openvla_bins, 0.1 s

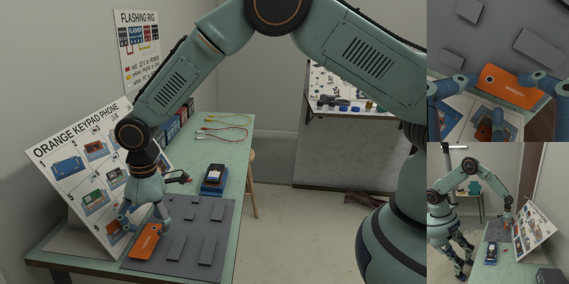R -153 202 680, 1 91 41, -21 41 -89, 62, tips 0 -39 141, 34 19 141, -34 19 141. Base. Camera 496, -1 -91 -41

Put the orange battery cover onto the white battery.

129 132 130 128 127 128 112 128 128 128 128 128 128 128 128 128 128 128 128
